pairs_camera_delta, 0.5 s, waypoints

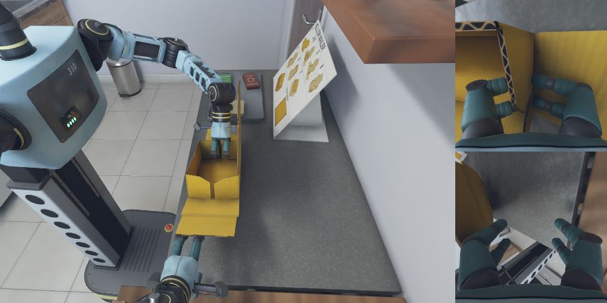R -81 238 567, 8 -2 100, -6 100 3, 72, tips 19 -44 131, 19 44 131, -19 44 131, -19 -44 131. L -20 29 849, -1 95 30, 8 -30 95, 0, tips 19 6 108, 19 -7 108, -19 -5 107, -19 8 107. Base. Camera 1494, -4 -69 -72

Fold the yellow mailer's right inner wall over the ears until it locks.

R: position x=+1 y=-8 z=+3 rotation rx=+0.1 ry=+0.1 rz=+0.0 grip=+1 index index_x=+0 index_y=+0 index_z=+0 middle middle_x=+0 middle_y=+0 middle_z=+0 ring ring_x=+0 ring_y=-1 ring_z=+0 | L: position x=+1 y=-1 z=+9 rotation rx=+25.3 ry=+1.1 rz=-2.1 thumb thumb_x=+0 thumb_y=-8 thumb_z=-5 index index_x=+0 index_y=+15 index_z=-14 middle middle_x=+0 middle_y=+13 middle_z=-13 ring ring_x=+0 ring_y=-12 ring_z=-9 | base forward=+0 left=+0 turn_left=+0.0
